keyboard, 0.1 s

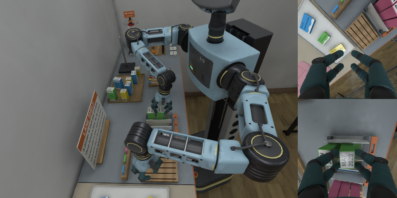R -19 738 663, -18 98 1, 98 18 -7, 35, tips 19 -26 130, 19 25 131, -19 26 131, -19 -26 131. L -77 639 277, 0 100 0, 75 0 66, 17, tips 19 16 131, 19 -16 131, -19 -17 131, -19 16 131. Base. Camera 1656, -8 70 71, 99 12 0

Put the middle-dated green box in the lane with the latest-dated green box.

R> z2
